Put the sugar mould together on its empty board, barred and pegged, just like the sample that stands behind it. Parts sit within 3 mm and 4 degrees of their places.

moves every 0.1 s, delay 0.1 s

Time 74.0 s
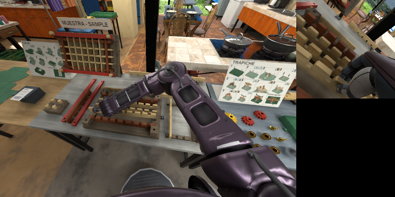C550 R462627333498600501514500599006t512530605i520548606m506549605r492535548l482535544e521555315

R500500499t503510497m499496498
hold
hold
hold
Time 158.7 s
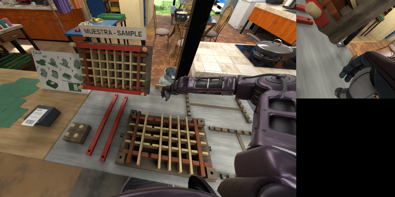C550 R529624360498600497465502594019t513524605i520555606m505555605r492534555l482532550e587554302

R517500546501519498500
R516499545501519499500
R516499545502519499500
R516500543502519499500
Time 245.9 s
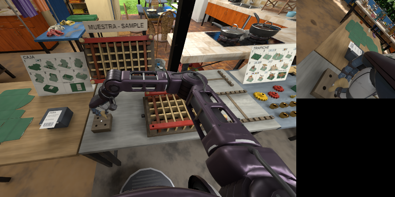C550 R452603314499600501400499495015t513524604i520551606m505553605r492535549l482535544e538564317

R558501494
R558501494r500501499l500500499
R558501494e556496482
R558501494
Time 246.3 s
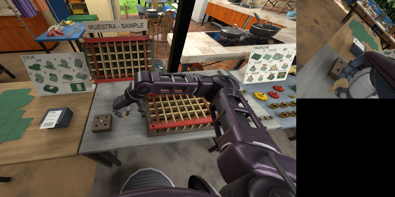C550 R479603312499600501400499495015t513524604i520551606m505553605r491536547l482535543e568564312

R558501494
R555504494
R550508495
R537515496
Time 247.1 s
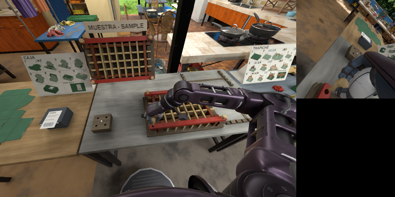C550 R507611309499600500400499495015t513524604i520551606m505553605r492536547l482535543e594566295

hold
hold
R499503499500499500500
R498506499
R498507499
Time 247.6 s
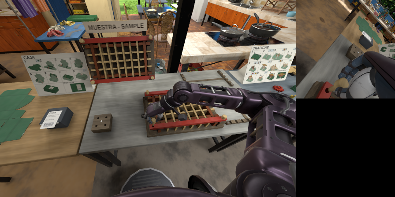C550 R507612309500600500400500494015t513524604i520551606m505553605r492536547l482535543e593567295

R499506499
R499507499
R499508500
hold
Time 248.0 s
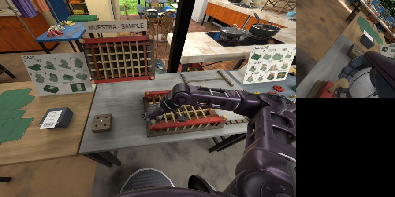C550 R507615309500600500400500494015t513524604i520551606m505553605r492536547l482535543e593568295

R499502499
hold
hold
hold
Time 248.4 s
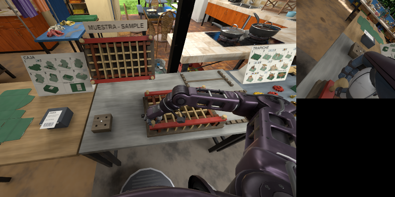C550 R507616309500600500400500494015t513524604i520551606m505553605r492536547l482535543e593569295

R499502500501500501500
R499506501
R499510500
R499513500500501500500
R499515500
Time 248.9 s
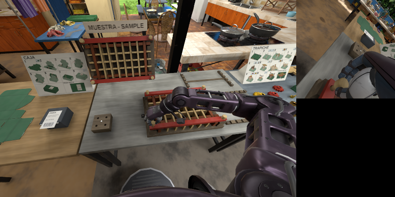C550 R507619310499600501400499494015t513524604i520551606m505553605r492536547l482535543e593570294

R499514499
R499508499
hold
hold
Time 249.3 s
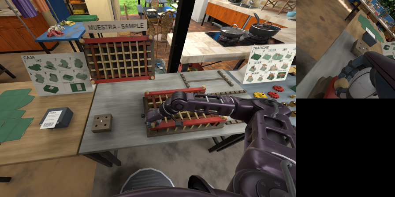C550 R507624310499600501400499495015t513524604i520551606m505553605r492536547l482535543e593573293

Rt501507499i499496499m500497499
R499501500t500502500i500499500m500499500
Rt500499500i500501500m500501500e500497501
R499502499t500497500i500503500m500503500
R499501499t500495500i500505500m500505500
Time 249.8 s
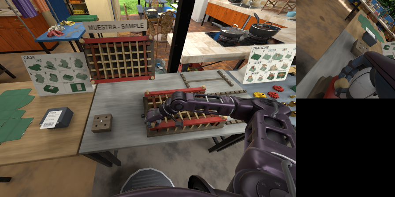C550 R507624310499600501400500495018t513523605i520553606m506554605r492536547l482535543e593572294

R499497499t500483499i500518499m500517499r500500501l500499503
R499486499t500481500i500520500m500520500r500498505
R499473499i500518500r500499504l501498505
R499461500t500493500l500500503
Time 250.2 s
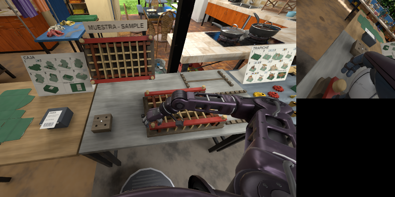C550 R507621309499600501400499495051t513507605i520570606m506571605r492535550l481534545e593571294

R499454500r500500502l500500502
R499457499l500500501
R499465499r500500502l500500501
R499480499l500500501
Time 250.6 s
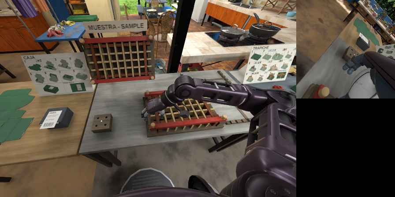C550 R507603310499600501400499495060t513503605i520576606m506576605r492535553l482533548e594564295

Rr500500502
R499499499l501500501
hold
Rr500499501
Rl500499501
hold
R498500500
hold
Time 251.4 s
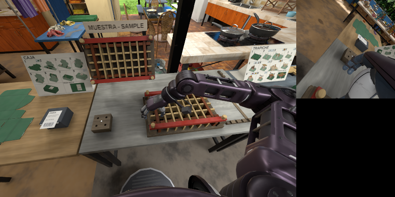C550 R507600309499600501400499495060t513503605i520576606m506576605r492534555l482533550e594561296

hold
hold
R499500499
hold
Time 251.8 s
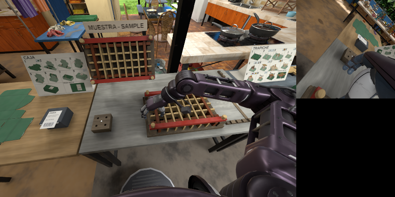C550 R507600310499600501400499495060t513503605i520576606m506576605r492534555l482533550e594561296

hold
hold
hold
hold
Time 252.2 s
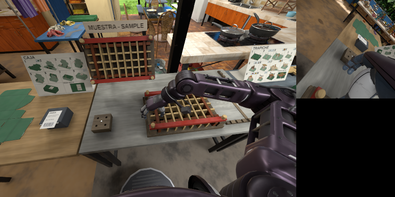C550 R507600310499600501400499495060t513503605i520576606m506576605r492534555l482533550e594561296

done
